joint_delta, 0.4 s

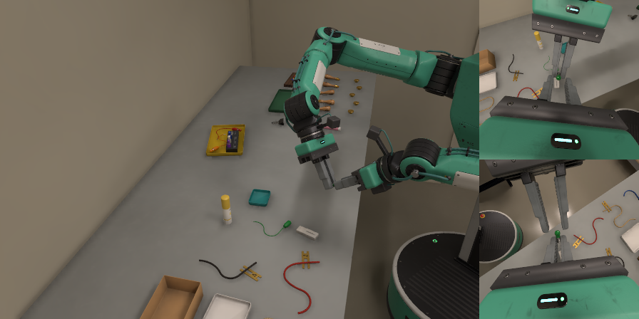R joints 113 37 -115 82 140 -58 105, 689 -133 190, 6 61 -79, 97 17 20, 8. L joints 98 22 -93 87 106 -38 155, 678 -99 207, 26 -75 -61, -97 -17 -20, 24. Torso joints 538. Camera 1309 458 832, -43 -71 -55, -83 55 -7

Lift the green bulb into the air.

R500500500500500500500492 L498482496484494500509500
